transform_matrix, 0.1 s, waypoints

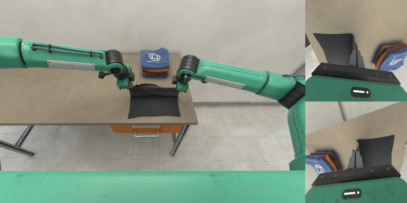R 608 -142 916, 37 -1 -93, -93 5 -37, 2. L 612 119 929, 32 -15 -93, 94 -7 33, 2. Base. Head 0 52. Camera 131 0 1407, 61 0 -79, 0 -100 0
right matrix: -0.050 -0.928 0.369 0.608 -0.999 0.052 -0.005 -0.142 -0.014 -0.369 -0.929 0.916; gripper: 0.002
left matrix: 0.111 0.940 0.322 0.612 0.986 -0.065 -0.151 0.119 -0.121 0.334 -0.935 0.929; gripper: 0.002
base: 0.000 0.000 0.000
head: -0.001 0.907

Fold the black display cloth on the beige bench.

right matrix: -0.050 -0.923 0.382 0.605 -0.999 0.049 -0.011 -0.143 -0.009 -0.382 -0.924 0.915; gripper: 0.000
left matrix: 0.111 0.940 0.322 0.608 0.987 -0.066 -0.149 0.118 -0.119 0.334 -0.935 0.927; gripper: 0.000
head: 0.002 0.906
